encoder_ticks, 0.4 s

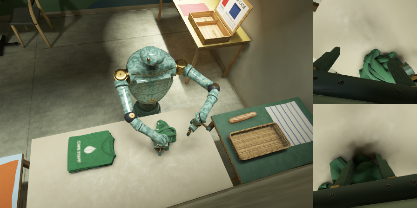R joints 81 4 -103 52 -118 83 38, 554 -43 821, 0 -1 -100, -19 -98 1, 50. L joints 98 39 -88 88 -126 113 42, 533 213 1031, 0 0 -100, 49 -87 0, 110. Torso joints 342. Base. Camera 945 -298 2293, -47 20 -86, 27 96 8
2971,2088,880,2639,700,2995,2477,50,3160,2489,1043,3053,614,3328,2527,110,342,0,0,2048

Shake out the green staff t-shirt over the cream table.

2955,2077,879,2613,701,2982,2469,50,3160,2487,1042,3049,614,3328,2524,110,342,0,0,2048
